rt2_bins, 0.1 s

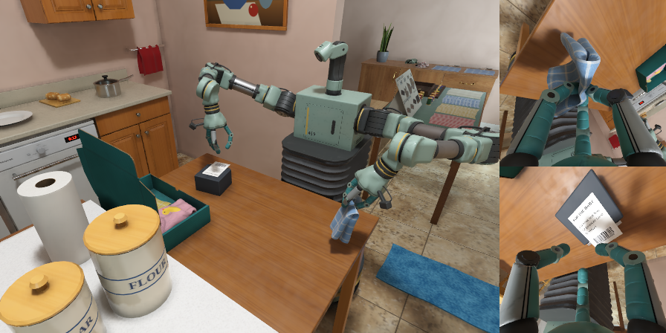R 429 -296 180, 0 17 -98, -87 -48 -9, 45, tips 0 -31 146, 26 15 147, -26 16 146. L 470 263 168, 9 -48 -87, 95 -21 22, 1, tips 0 8 147, 9 -4 148, -7 -4 147. Base. Camera 1216 465 710, -69 -53 -50, -60 80 -1

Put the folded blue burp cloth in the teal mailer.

0 128 128 128 128 128 128 175 128 128 128 128 128 128 128 128 128 131 124 135 132 129 138 175 128 128 128 128 128 128 128 128 128 128 128 128
